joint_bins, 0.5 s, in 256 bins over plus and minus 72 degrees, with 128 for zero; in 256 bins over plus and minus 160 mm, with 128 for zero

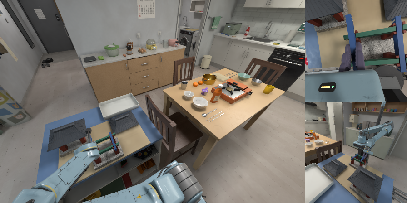R joints -87 64 -63 126 135 29 91, 499 273 172, 72 1 -69, 2 -100 0, 11. Torso joints 544. Base. Camera 13 142 810, 66 -39 -65, -51 -86 0

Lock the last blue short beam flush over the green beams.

127 130 130 126 131 124 133 0 128 128 128 128
